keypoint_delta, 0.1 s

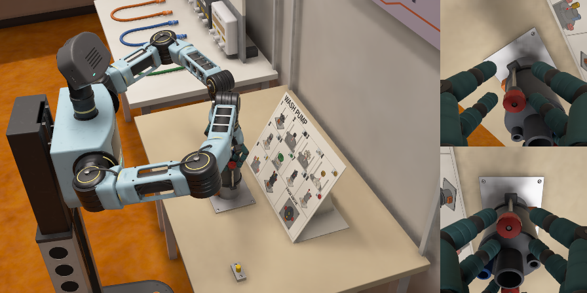R -13 1100 1299, 0 100 -1, -95 0 -32, 30, tips 19 -23 131, 19 23 131, -19 24 131, -19 -22 130. L -34 1101 1415, 0 100 0, 96 0 -27, 32, tips 19 24 131, 19 -24 131, -19 -25 131, -19 25 131. Base. Camera 1277, -3 62 78, 100 4 0

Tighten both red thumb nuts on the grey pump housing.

R499499469495501499503501502t500500500i500500500m500499500r500500500 L500499497504501499495501501t500500500i500500500m500500500r500500500 B500500500
